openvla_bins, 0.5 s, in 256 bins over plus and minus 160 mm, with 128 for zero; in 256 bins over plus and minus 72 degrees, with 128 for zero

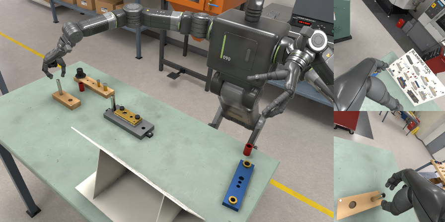R -514 -168 1239, -5 77 63, -97 11 -20, 35, tips 15 22 124, 24 71 126, 6 72 126, -10 41 66, -22 39 59. L 270 -47 783, -90 36 24, -23 -87 43, 96, tips 15 12 123, 21 -106 124, 4 -106 125, -13 -107 122, -28 -104 102. Base. Camera 816, 5 -77 -63

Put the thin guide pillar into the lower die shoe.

127 145 141 128 128 128 87 128 129 128 128 128 128 128 127 127 128 128 128 128 128 128 128 128 128 128 128 128 255 128 128 128 128 128 128 128 128 128 128 128 128 128 128 128 128 128 128
